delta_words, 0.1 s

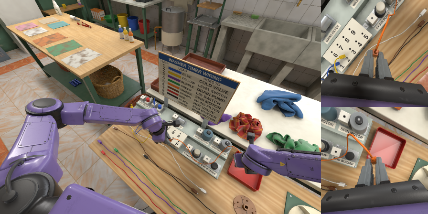R 363 621 214, 27 92 28, 96 -25 -10, 12. L 35 630 324, 37 93 5, -12 10 -99, 12. Base. Camera 803, 0 76 65, 100 0 0

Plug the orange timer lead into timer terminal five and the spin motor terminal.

R left 43 down 12 away 67 tipaway 17 cw 11 tipleft 4 close 12 L right 9 down 31 away 38 tipnear 4 ccw 5 tipright 13 close 12 B500500500
